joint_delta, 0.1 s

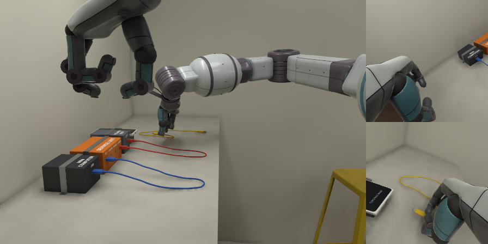R joints -31 101 60 102 59 -99 131, 657 -676 34, 17 -5 -98, -29 -96 0, 0, tips 24 46 133, 28 65 135, 9 55 79. L joints 152 36 -94 109 82 -76 63, 724 6 275, 0 0 -100, -98 22 0, 16, tips 24 -32 133, 25 -84 135, 9 -54 93. Torso joints 319. Base. Camera 642 444 337, -5 -97 -22, -100 5 0

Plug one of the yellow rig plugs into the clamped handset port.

R500512501470520524468500t500504498i501496498m500499501 L500500500500500500500501t500501500i500500500m500500500 B500500500
